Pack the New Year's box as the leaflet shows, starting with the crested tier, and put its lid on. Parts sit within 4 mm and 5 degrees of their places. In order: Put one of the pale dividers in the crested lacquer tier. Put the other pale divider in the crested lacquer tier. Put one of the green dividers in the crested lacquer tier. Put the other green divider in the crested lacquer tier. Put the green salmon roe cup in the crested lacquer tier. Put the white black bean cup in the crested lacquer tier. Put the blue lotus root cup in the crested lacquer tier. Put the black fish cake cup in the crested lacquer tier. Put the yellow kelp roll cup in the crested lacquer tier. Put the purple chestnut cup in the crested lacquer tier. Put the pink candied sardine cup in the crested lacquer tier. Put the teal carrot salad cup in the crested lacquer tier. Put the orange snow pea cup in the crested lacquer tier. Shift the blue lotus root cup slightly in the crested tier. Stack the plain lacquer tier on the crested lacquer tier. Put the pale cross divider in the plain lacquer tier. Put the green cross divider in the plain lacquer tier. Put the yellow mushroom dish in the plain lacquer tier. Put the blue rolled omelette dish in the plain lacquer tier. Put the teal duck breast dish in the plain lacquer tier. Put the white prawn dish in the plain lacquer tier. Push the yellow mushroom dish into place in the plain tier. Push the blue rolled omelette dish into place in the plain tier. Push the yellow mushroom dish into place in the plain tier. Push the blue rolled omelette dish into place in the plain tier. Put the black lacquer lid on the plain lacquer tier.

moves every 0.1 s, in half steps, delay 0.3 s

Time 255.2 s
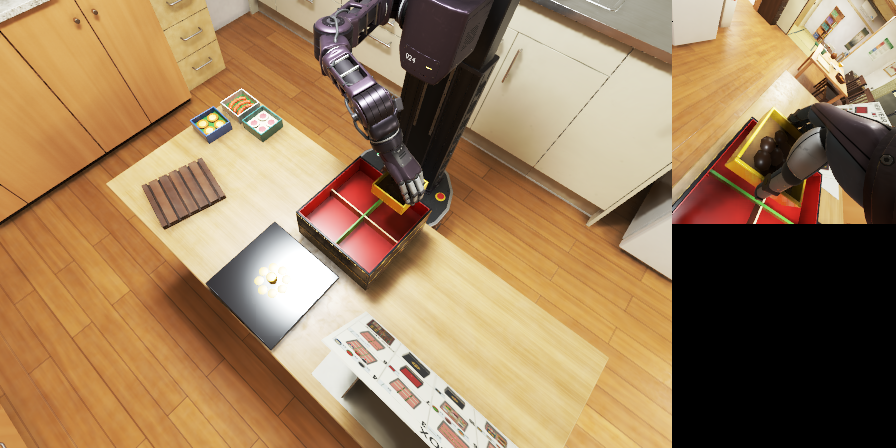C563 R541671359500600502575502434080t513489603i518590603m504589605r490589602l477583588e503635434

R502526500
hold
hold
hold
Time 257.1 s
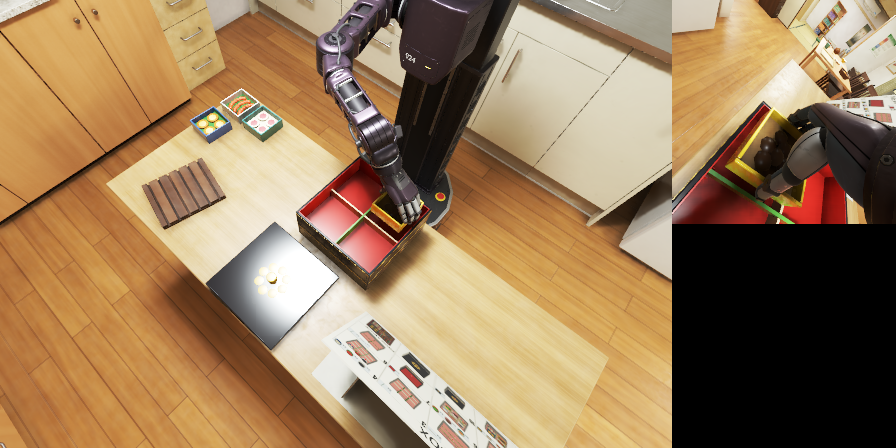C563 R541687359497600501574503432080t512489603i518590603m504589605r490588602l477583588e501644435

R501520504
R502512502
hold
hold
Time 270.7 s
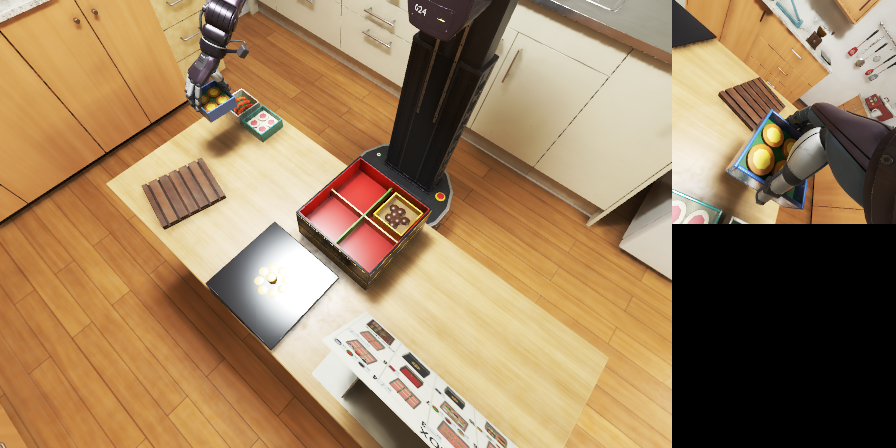C563 R423675429500600499429500430080t510487602i518589604m503587606r490587602l477584588e462614507

R584496423500498500500i499487503m501492501r500495501e502500442
R584494423498496500500e505500436
R584496423e509504433
R584494421e514504421
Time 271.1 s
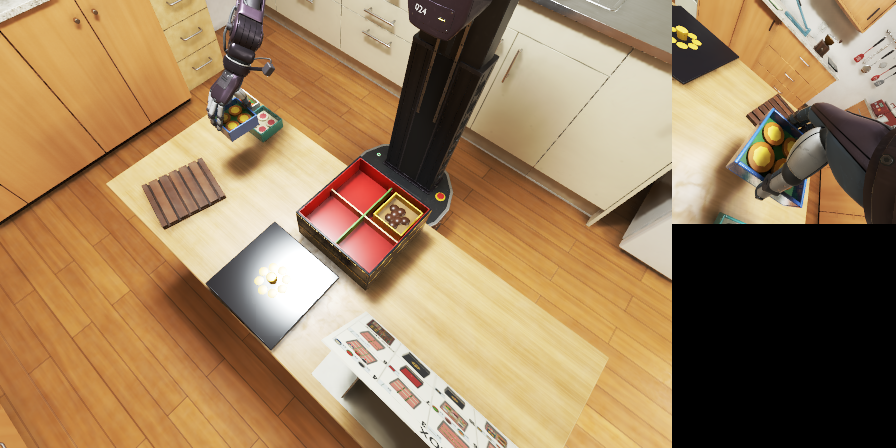C563 R441675412501600499430500429080t513490603i518591603m503589605r489589602l477584588e462614495

R584496423500498500500e519506423
R584494423e524504419
R584494423500498500500e530506418
R584494421t497515502i500487504m500491501r501494502e536502417
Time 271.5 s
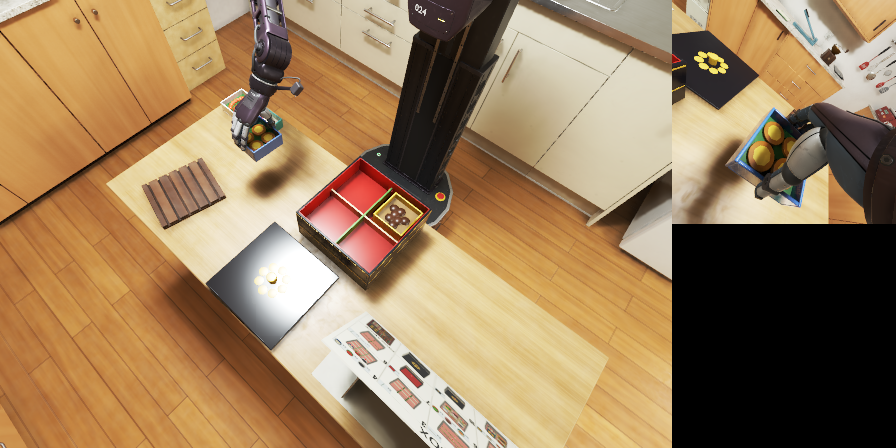C563 R458674396501600499431500428080t513490603i517590603m504589605r489589602l477584588e465615480

R584496421498498500500e542502418
R582496424498496500500e547506421
R582494424e554504424
R583498426e563508420
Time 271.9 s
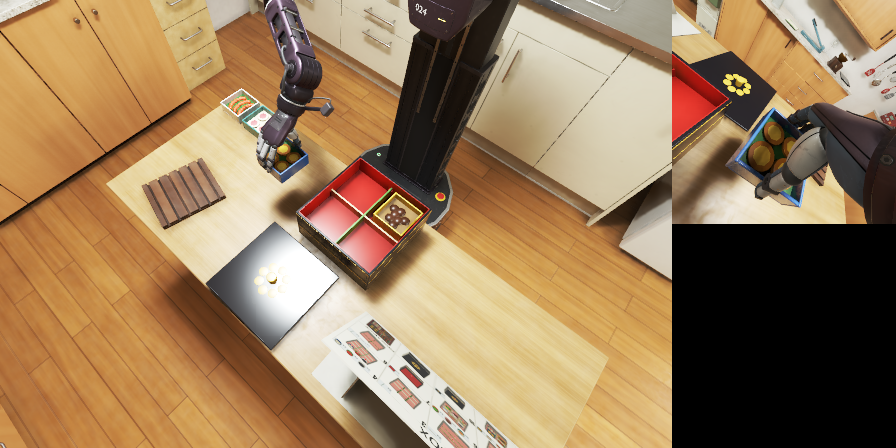C563 R475674380501600499432500427080t513490603i518591603m503589605r490589602l477584588e473616462

R581500426500498500500t497515502i500485504r501495501e567508429
R574510434e569514437
R564518442
R545528460498498500500
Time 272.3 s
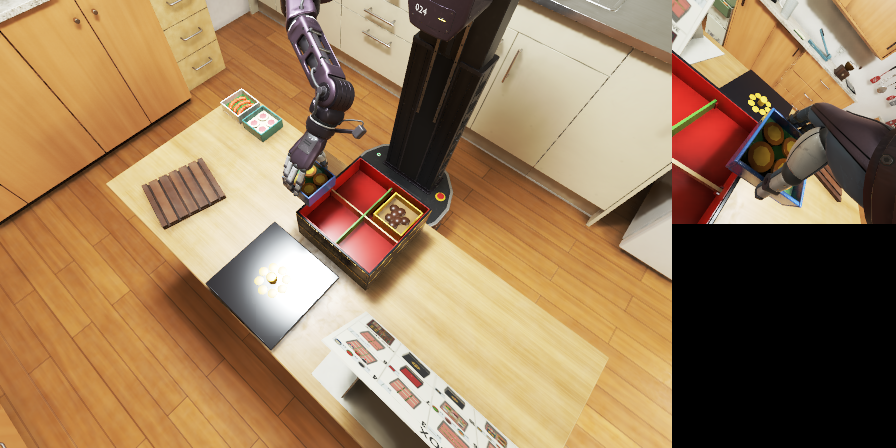C563 R492674364501600499433500426080t513490603i518591603m503589605r490589603l477584588e486617446

R526530478e533536481
R511520492e515528495
hold
hold
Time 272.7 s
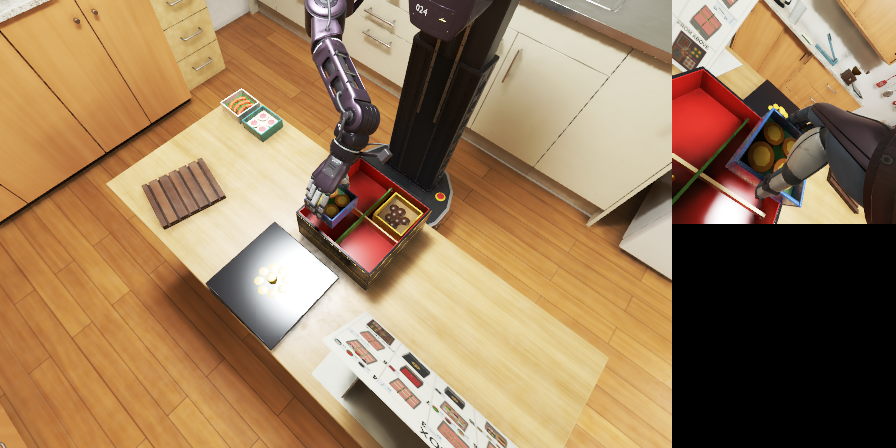C563 R502679355501600498434500425080t513490603i518591604m504589605r490589603l477584588e497623438

hold
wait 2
R501498504
hold
hold
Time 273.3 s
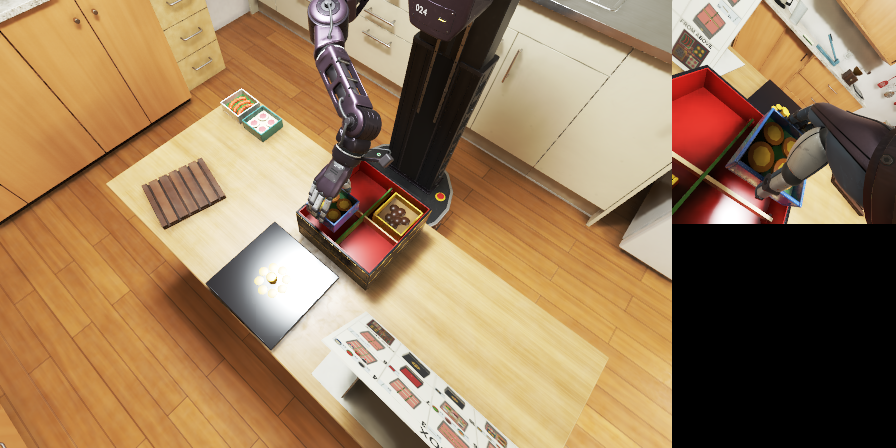C563 R502681355501600498434499425080t513490603i518591604m504589605r490589603l477584588e498624438

hold
R503512504502504502500e509518496
R504528507507506503500e516532499
R505538505e518530496
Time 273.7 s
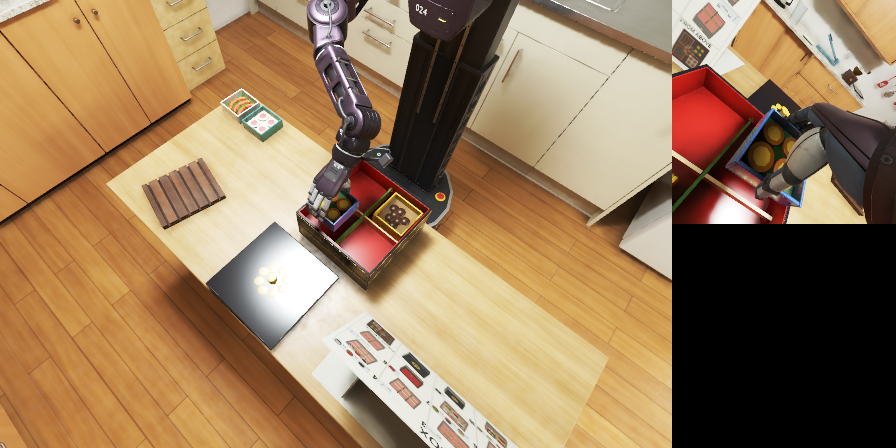C563 R502681355501600498434499425080t513490603i518591604m504589605r490589603l477584588e497624438

R505538503
R505534503
R506528507
R507524505
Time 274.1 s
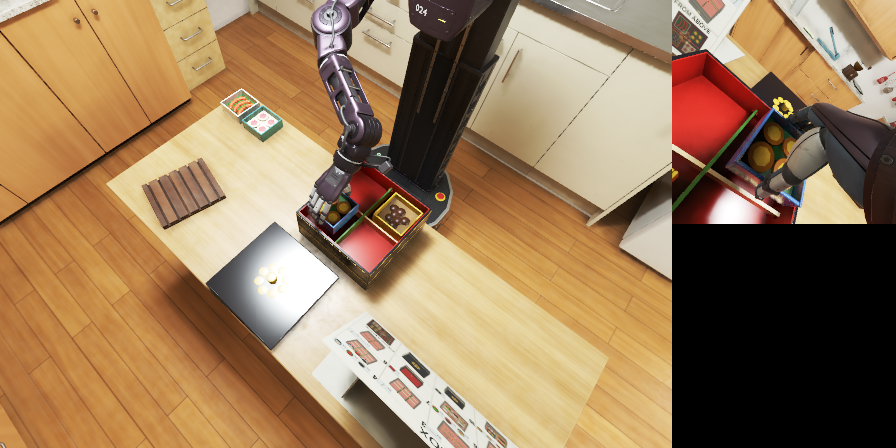C563 R502688356500600501432501427080t513490603i518591604m504589605r490589603l477584588e500630438

R505520503
R502512502
R502502502
hold
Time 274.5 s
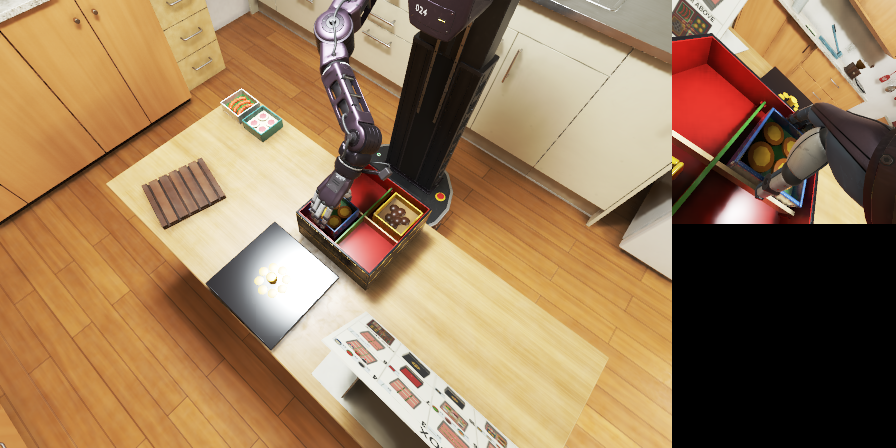C563 R503694357500600501432501427080t513490603i518591604m504589605r490589603l477584588e502633438

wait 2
R502498502t499507502i499493503m500495501r500497501
Rt499500500i500499500m500500501r500500501
Rt500499500i500502499m500503499r500502499l500502499
Rt501498499i500505497m500505497r500505497l500505497
Rt501497499i500505497m500505497r500505497l500503498
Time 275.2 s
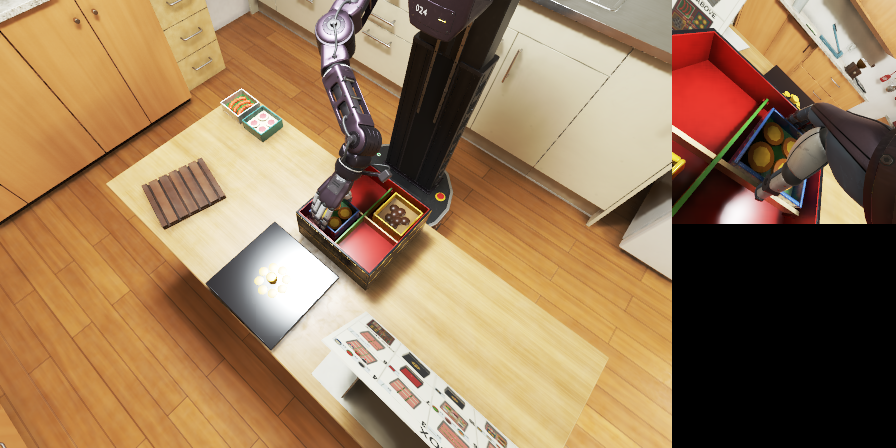C563 R503694357500600501432501427080t512487602i518590604m504589606r490589603l477584588e502634438

Ri500502499m500501499r500503498l500499500
R500498502496500503500t500499499i500498501r500500501l500501500
R500494502493500507500t500501500r500499501l500503499
R501492504488500513500e488512513
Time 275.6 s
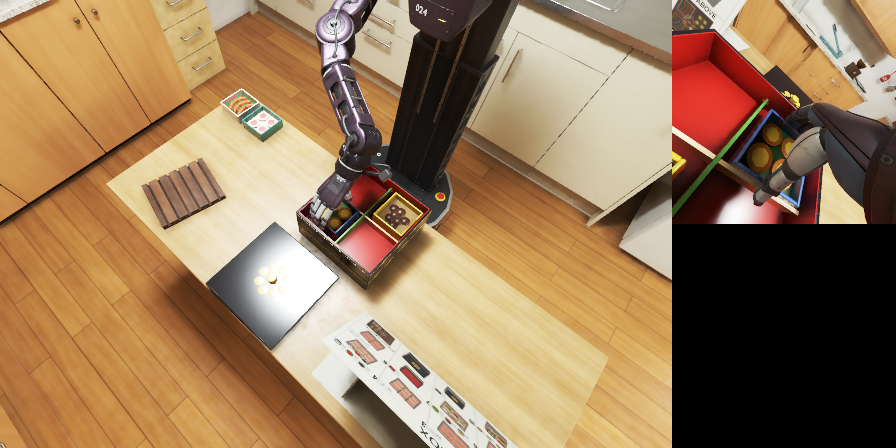C563 R503694357500600501432501427080t513485602i518595601m504594603r490594600l477587586e502634438

R501488506483500516500l500502499e483516518
R502486508479500519500l500502499
R502486508479500519500
R503488504483500516500
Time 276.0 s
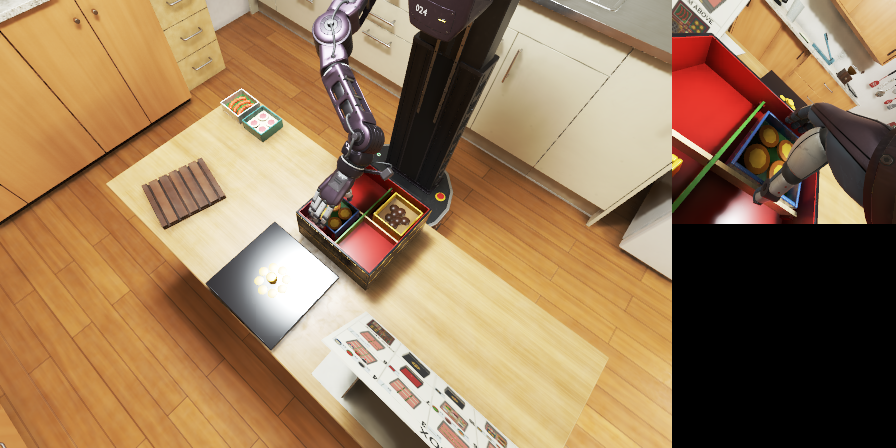C563 R503693357493599493433490427080t513486602i518592602m504592604r490593601l476589585e499635440

R498492500490502510500l500501499
R495496497495500505500
R492498491498500502500t500501500
R492498491l499503498
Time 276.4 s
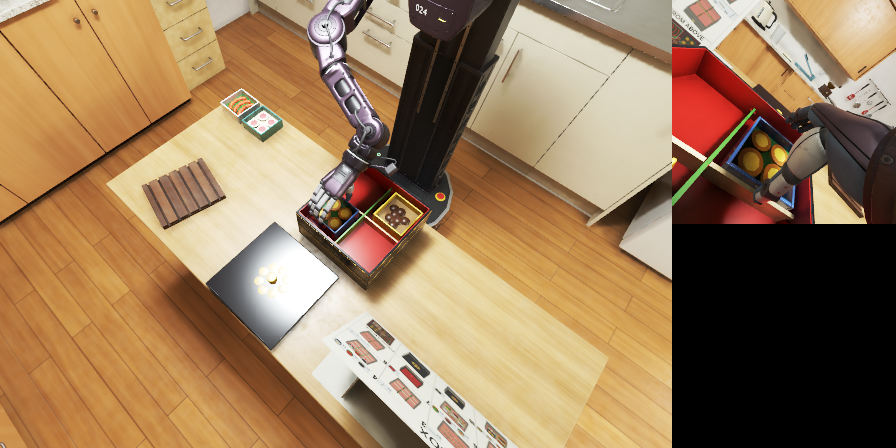C563 R502690357482596481434474430080t513485601i518592602m504592604r490593601l476591584e497637442

Rt500502500l499503498
hold
Rt499501501
Rt499501501
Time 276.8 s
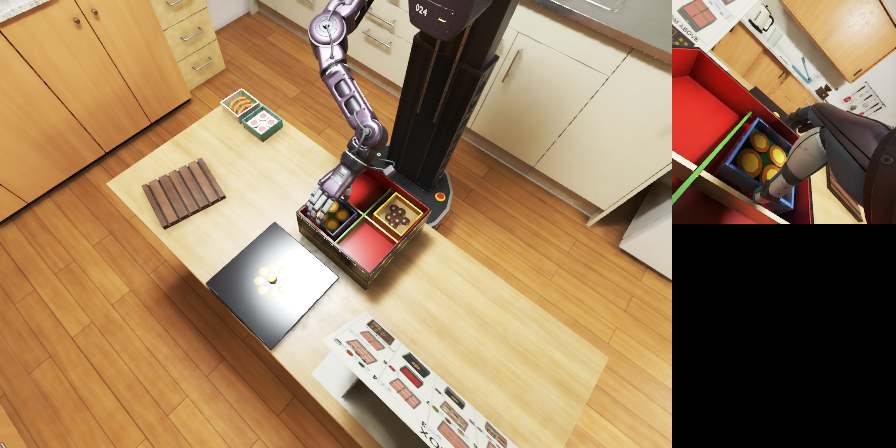C563 R500690356481596480434473430080t513486601i518592602m504592604r490593601l476591584e498637442

Rt500495498i500505497m500506497r500506496l500503497
R507492505t500495497
R510482508t500495497
R509470506l500503497
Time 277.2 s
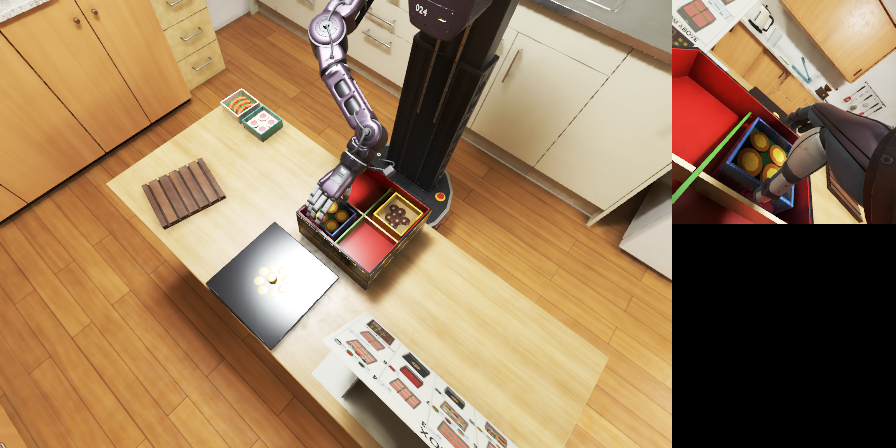C563 R500690356481596480434473430080t512486602i518593602m504593603r490594600l476591584e498637442

R505466503
R502474500
R502490500
hold
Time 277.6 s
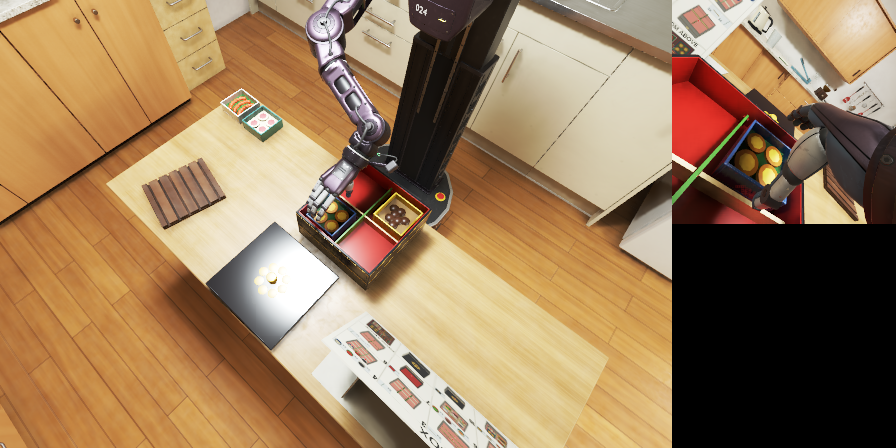C563 R502685357481596480434472430080t513481599i518597599m503598601r490599597l477592583e496634442

hold
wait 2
Re504524507
Re509544514
Re515552515
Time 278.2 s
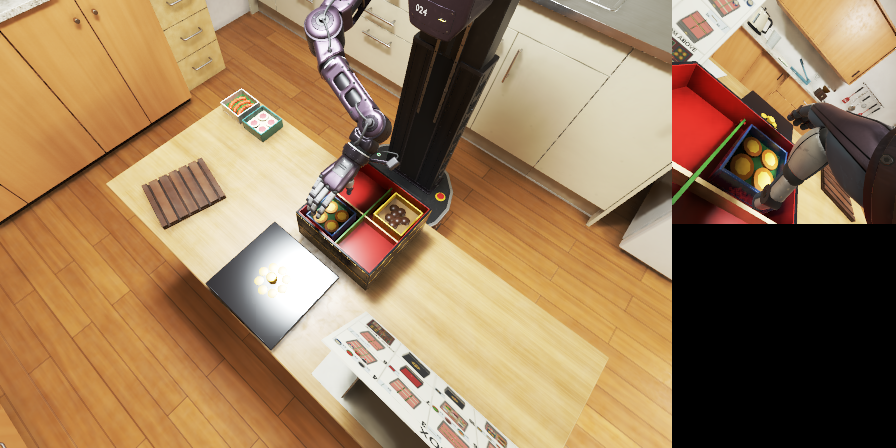C563 R501684357481596480434473430080t513481599i518597599m503598601r490599597l477592583e496634442

Re517548513
Re518540510
hold
hold
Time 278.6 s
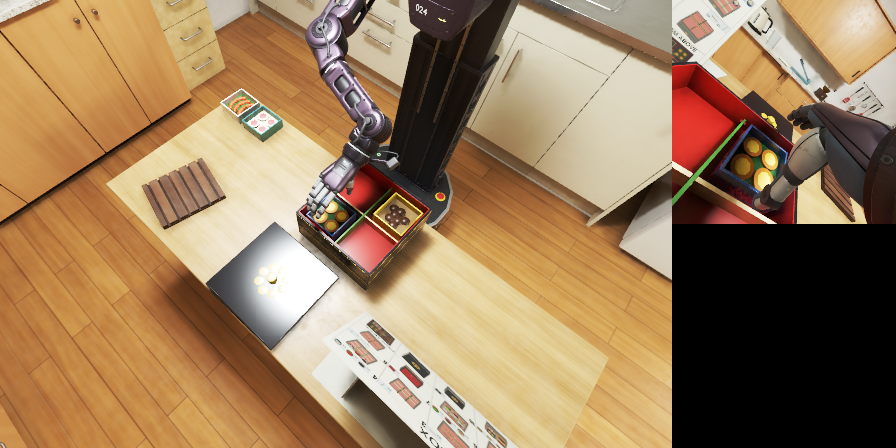C563 R501684357481596480434473430080t513481599i518597599m503598601r490599597l477592583e498643445

hold
R495480507500496500500
R487462515500492500500
R472460534502482498500
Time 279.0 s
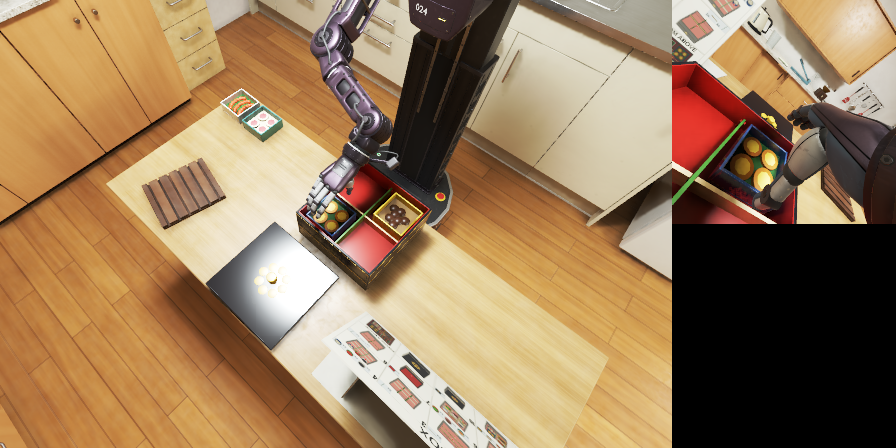C563 R501684357481596480434473430080t513481599i518597599m503598601r490599597l477592583e500646446

R463472557504472497500
R456488572504464497500l499503498
R455504579504462497500
R455512581505460497500l499503498
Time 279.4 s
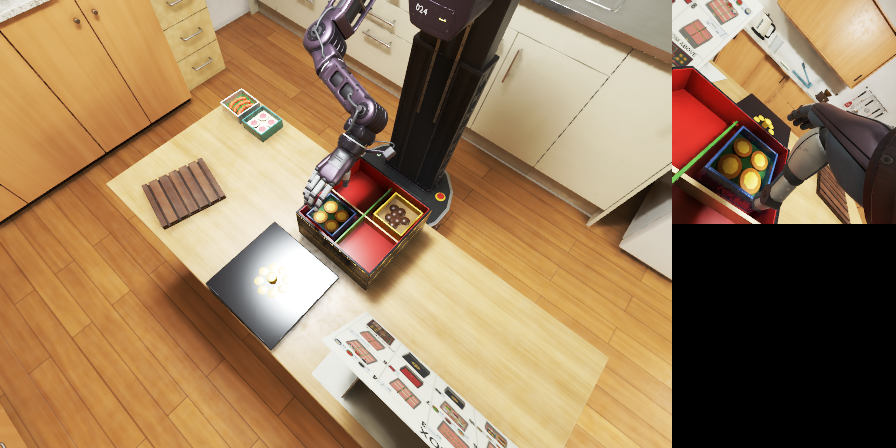C563 R497678361484596479441474424080t513481599i518597599m503598601r490599597l477592583e489644454

R456516583505460497500e437480603
R455516581505460497500
R455516581506460499500
R455516581506460499500
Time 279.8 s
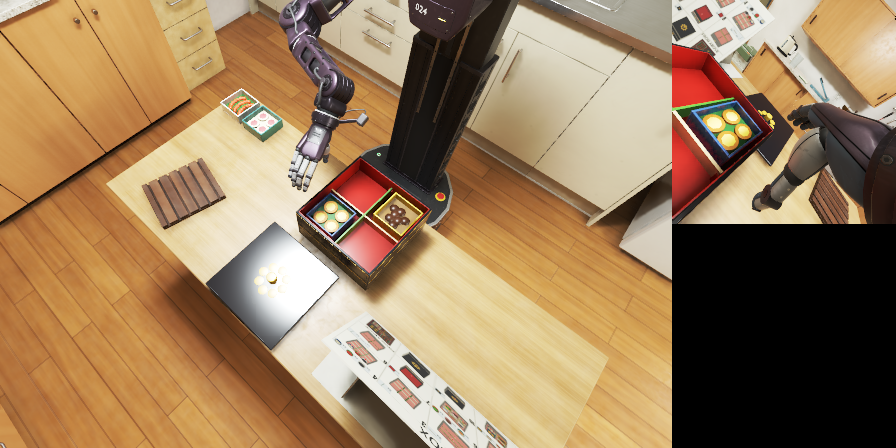C563 R487678378491597479464477410080t512481599i518597599m503598601r490599597l476595580e474642475

R455516581508462498500
R455516579508462498500
R455516579506460499500
R453516579506460501500
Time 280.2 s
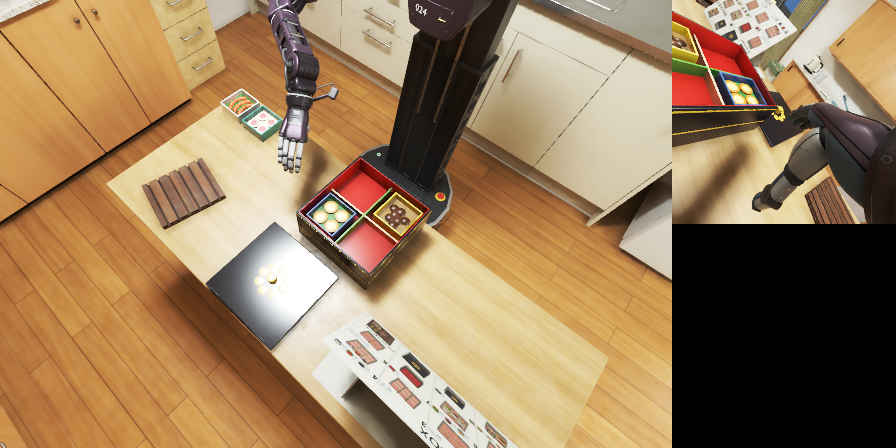C563 R478682395498598481491481402080t512481599i518597599m503598601r490599597l476595580e466635493

R453516579506462501500
R457518578506462501500
R459516578506460501500
R459516578504458501500
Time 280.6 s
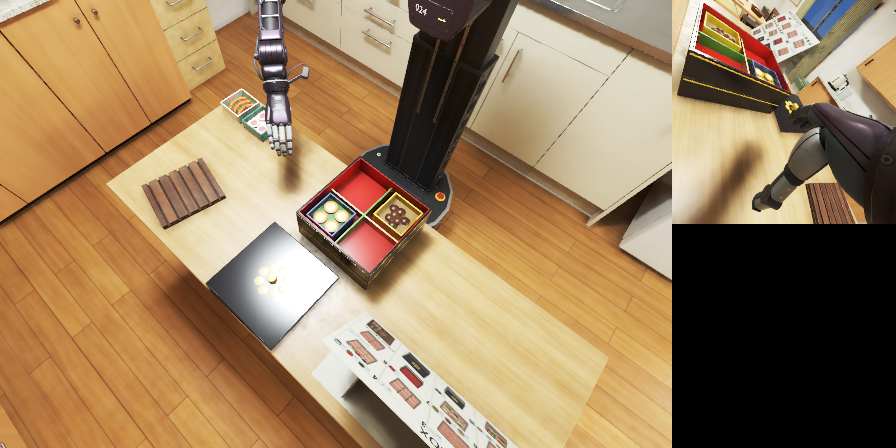C563 R467686412502599486519486403080t512481599i518597599m503598601r490599597l476595580e464629505

R457516580505458503500
R457518580505460503500
R457522578505460503500
R460532574505462503500
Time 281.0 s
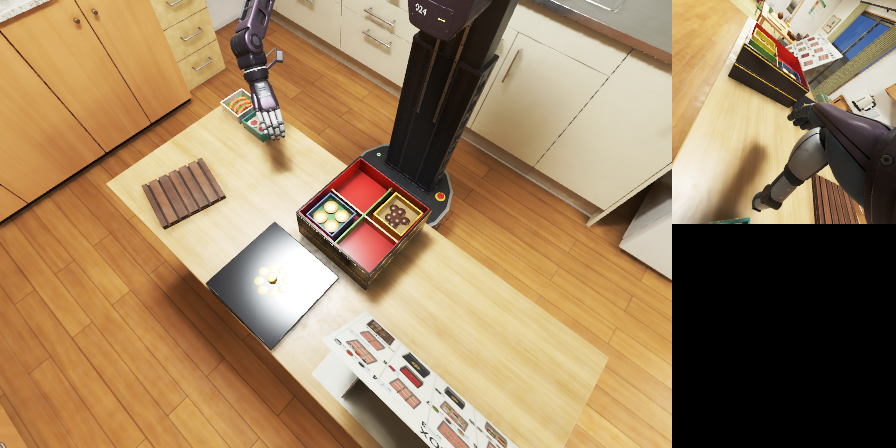C563 R458689428505599490545489412080t512481599i518597599m503598601r490599597l476595580e465631512

R464540565505466505500e501508485
R475542546505476503500
R485536528503484504500
R497522513
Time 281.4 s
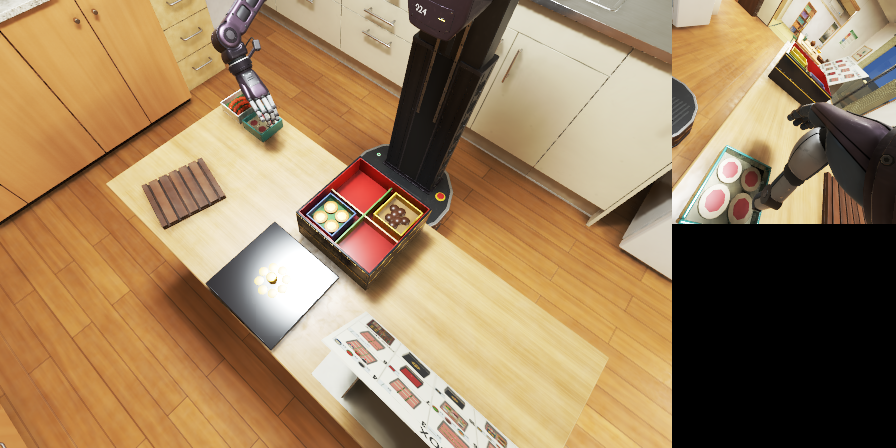C563 R449695444505600494568492427080t512481599i518597599m503598601r490599597l476595580e466633512

R501506504
hold
hold
hold
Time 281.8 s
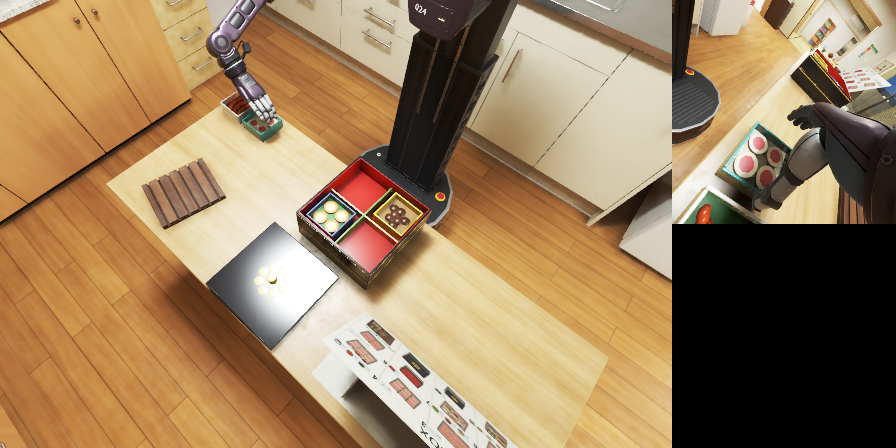C563 R445701450504600496575494434080t512481599i518597599m503598601r490599597l476595580e466635509

hold
hold
R502500498
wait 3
R504510499
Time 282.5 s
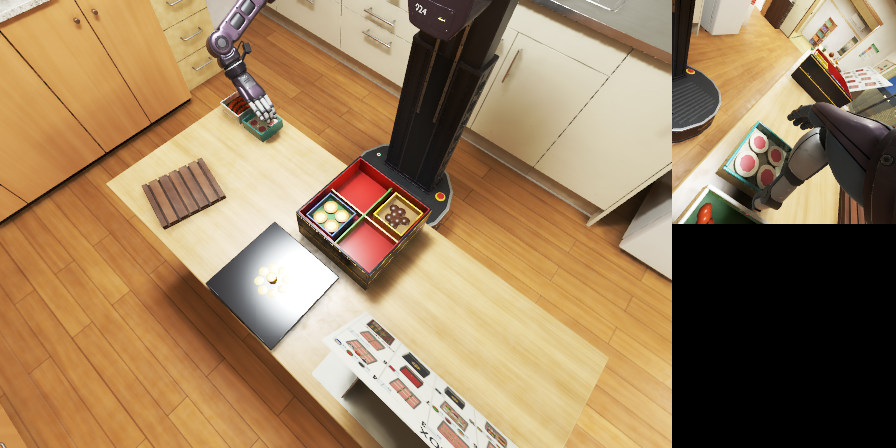C563 R445702449504600496575495434080t512481599i518597599m503598601r490599597l476595580e466635509

R504526499
R504538499
R502540500502500500500
R504536499
R504530499
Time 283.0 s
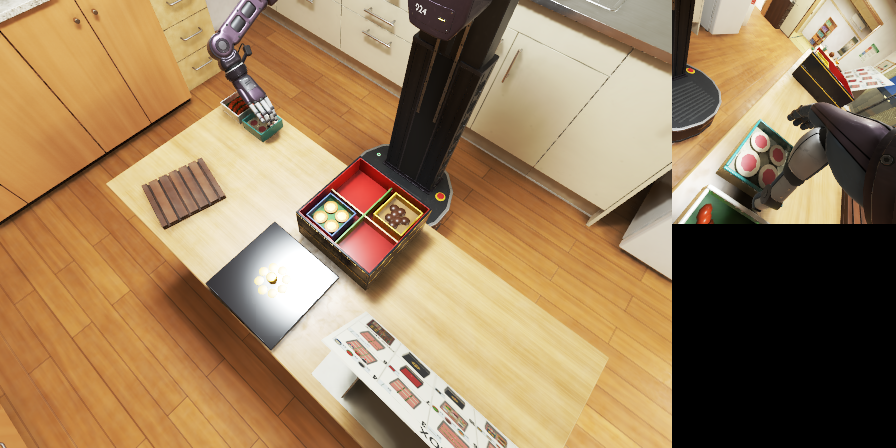C563 R446705449504600496575495434080t512481599i518597599m503598601r490599597l476595580e467638507

R505524503
hold
Rt501502501
Rt501503501
